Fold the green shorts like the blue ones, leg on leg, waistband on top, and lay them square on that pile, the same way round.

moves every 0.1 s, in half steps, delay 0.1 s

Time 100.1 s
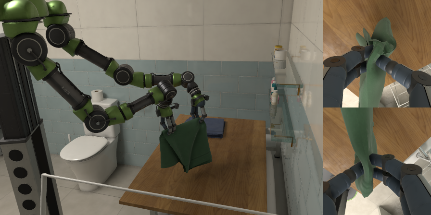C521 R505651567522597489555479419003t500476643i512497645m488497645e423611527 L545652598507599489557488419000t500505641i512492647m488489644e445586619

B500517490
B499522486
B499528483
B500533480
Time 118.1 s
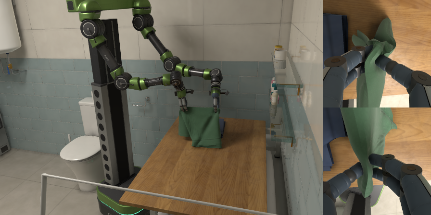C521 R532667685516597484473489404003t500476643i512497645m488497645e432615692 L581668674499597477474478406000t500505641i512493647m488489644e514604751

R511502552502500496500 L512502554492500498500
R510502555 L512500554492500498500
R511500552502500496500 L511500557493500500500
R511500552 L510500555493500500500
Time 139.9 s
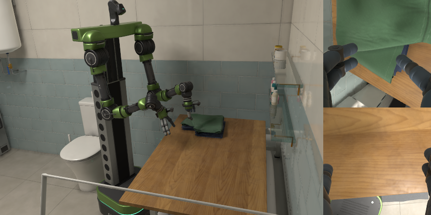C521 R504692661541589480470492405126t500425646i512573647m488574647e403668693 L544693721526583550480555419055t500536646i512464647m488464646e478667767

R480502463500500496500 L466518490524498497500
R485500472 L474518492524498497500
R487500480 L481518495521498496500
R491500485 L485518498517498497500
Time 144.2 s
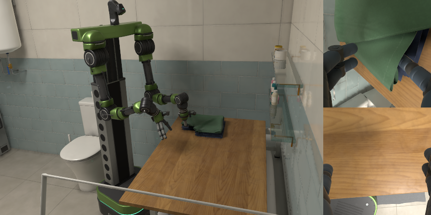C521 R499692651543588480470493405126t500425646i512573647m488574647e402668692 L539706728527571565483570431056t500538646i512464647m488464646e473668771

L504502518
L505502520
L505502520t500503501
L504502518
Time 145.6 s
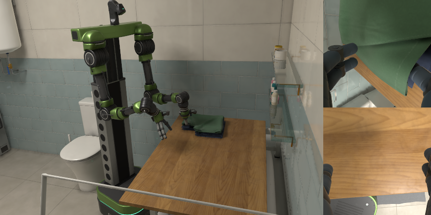C521 R500692651543588480470493405126t500425646i512573647m488574647e402668692 L540706733527570566483571431056t500537645i512464647m488464646e472668773

L477500509t500501500
L475500508
L473500509
L471500511
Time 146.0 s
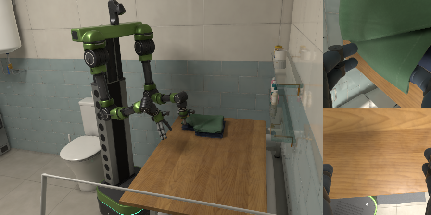C521 R500692651543588480470493405126t500425646i512573647m488574647e402668692 L537706734527570566483571431056t500537645i512464647m488464646e470669775

L471500511
L471500511
L470500509
L469500510t500501501
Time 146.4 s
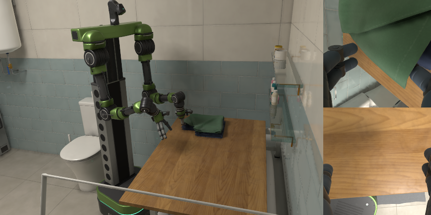C521 R500692651543588480470493405126t500425646i512573647m488574647e402668692 L533706736527570566483571431056t500537645i512464647m488464646e467669778

L467500508
L467500508
L466502506t500501500
L467502504
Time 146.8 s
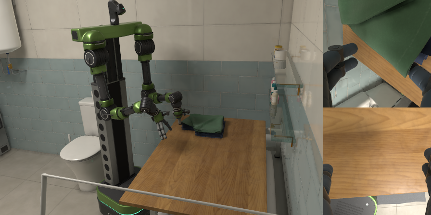C521 R500692651543588480470493405126t500425646i512573647m488574647e402668692 L528706737527570566483571431056t500537646i512464647m488464646e465669781

L467502504
L467500499
L467498496t500499500
L470496493
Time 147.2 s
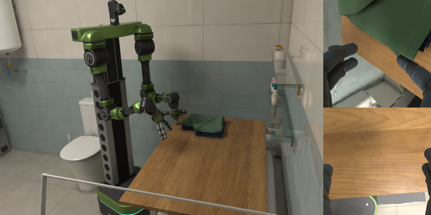C521 R500692651543588480470493405126t500425646i512573647m488574647e402668692 L522706737527570566483571431056t500538646i512464647m488464646e463669784

L471496492
L475496490
L478494487
L483490487
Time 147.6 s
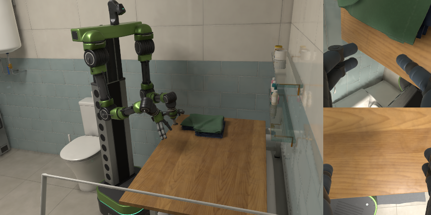C521 R500692651543588480470493405126t500425646i512573647m488574647e402668692 L519706736527570566483571432056t500537646i512464647m488464646e463669784

L484486486
L487484487
L488484488
L492488491
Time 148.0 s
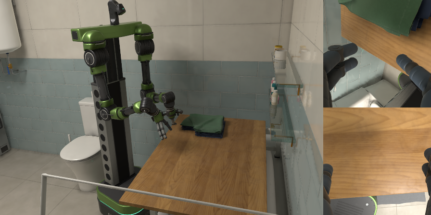C521 R500692651543588480470493405126t500425646i512573647m488574647e402668692 L516704733527570566483571432056t500537646i512464647m488464646e464669783

hold
hold
hold
hold
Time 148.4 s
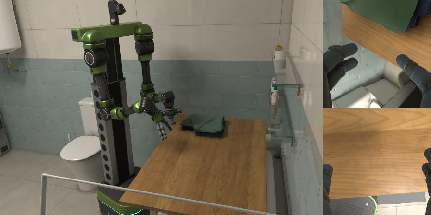C521 R500692651543588480470493405126t500425646i512573647m488574647e402668692 L515703732527570566483571431056t500537646i512464647m488464646e464669782

L498492501498502497500t500508500i500492500m500492500
L496484500496502493500t500517500i500483500m500483500
L495478499495504489500t500523500i500476500m500477500
L492474498494506487500t500524500i500474500m500475500
L491472496493506485500t500523499i500482500m500482500
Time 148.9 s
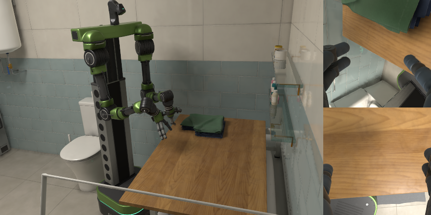C521 R500692651543588480470493405126t500425646i512573647m488574647e402668692 L515700732532570564485570430103t500560646i512440647m488441647e463669784

L491468496493508485500i500488500m500488500
L491466496492508484500i500492499m500492499
L491464496492508484500
L491462496493508481500m500497500
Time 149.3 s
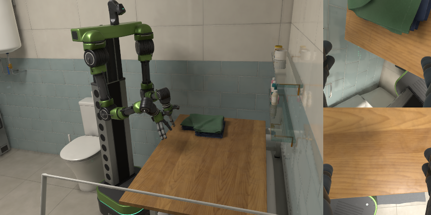C521 R500692651543588480470493405126t500425646i512573647m488574647e402668692 L514695731541570559488568428126t500575645i512427647m488428647e462669787

L490462495493508481500
L490462495493508481500
L490462495493508481500
L489462497491508482500
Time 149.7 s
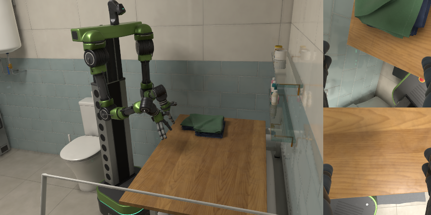C521 R500692651543588480470493405126t500425646i512573647m488574647e402668692 L513690730549568555491566426126t500575645i512426646m488426647e462669790

L489462497491508482500
L491464496491508482500
L491466496491508482500
L491468496492508484500
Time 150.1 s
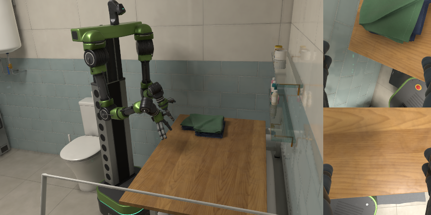C521 R500692651543588480470493405126t500425646i512573647m488574647e402668692 L512684729558565549494563423126t500575645i512426646m488426647e462668793

L491470496495506484500
L493472497496506486500
L493476497495504489500
L495484499495504491500
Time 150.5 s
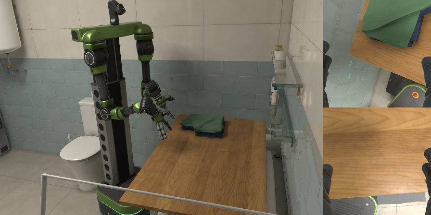C521 R500692651543588480470493405126t500425646i512573647m488574647e402668692 L511679728565561545497561421126t500575645i512426646m488426647e462668795

L496490500497502495500
L498496501
hold
hold
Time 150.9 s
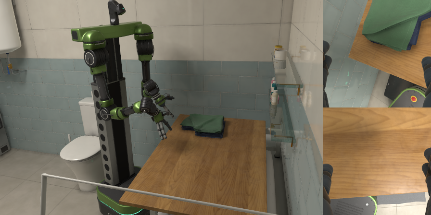C521 R500692651543588480470493405126t500425646i512573647m488574647e402668692 L510678727567560543497560420126t500575645i512426646m488426647e462668796

hold
hold
hold
hold
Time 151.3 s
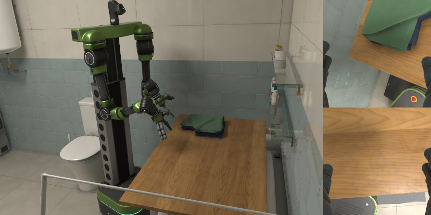C521 R500692651543588480470493405126t500425646i512573647m488574647e402668692 L510678727567560543498560420126t500575645i512426646m488426647e462668796

hold
hold
hold
hold
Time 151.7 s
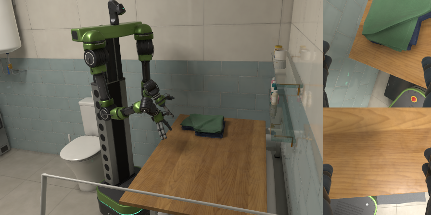C521 R500692651543588480470493405126t500425646i512573647m488574647e402668692 L510678727567560543497560420126t500575645i512426646m488426647e462668796

done
